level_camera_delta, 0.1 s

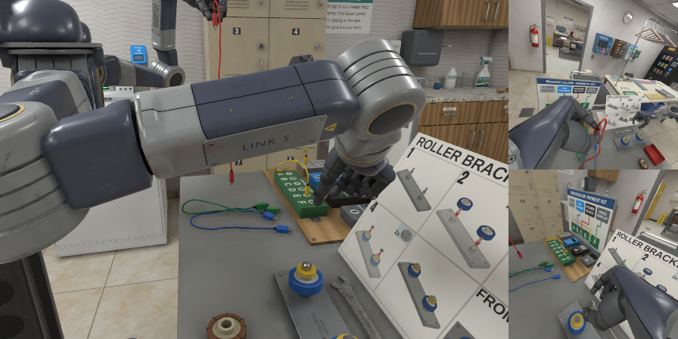R 115 211 460, -32 88 34, 73 0 69, 15, tips 15 26 124, 15 68 125, 7 44 74, -10 40 66, -21 39 60. L -97 -71 877, 16 62 -77, -98 0 -20, 1, tips 14 -36 125, 16 -58 127, 6 -45 65, -10 -42 58, -22 -41 52. Base. Camera 426, 0 35 94, 100 0 0

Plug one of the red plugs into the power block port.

R500500500t500499500i500500500m500500500r500500500l500499500 L506506533501500500499t501490497i501511497m500500499r500500500l501500499 B500500500
